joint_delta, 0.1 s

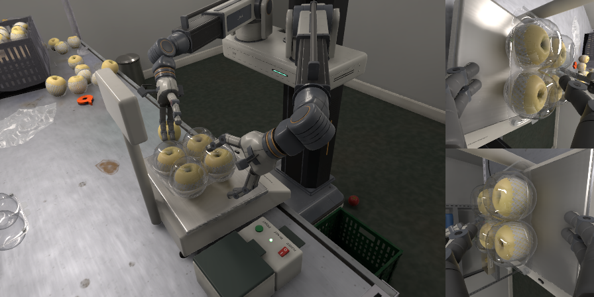R joints -24 92 166 39 -53 109, 671 245 191, 35 71 -61, 3 -66 -75, 109, tips 0 -64 146, 12 63 147, -12 62 146. L joints 42 91 271 50 -99 64, 661 474 185, 40 -66 -63, 1 -69 73, 100, tips 0 60 146, 12 -58 147, -12 -58 147. Torso joints 715. Camera 962 968 681, -42 -68 -60, -81 58 -8

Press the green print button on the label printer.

R507548482418435538499t500501500i500500500m500500500 L507525482448518452501t500500500i500500500m500500500
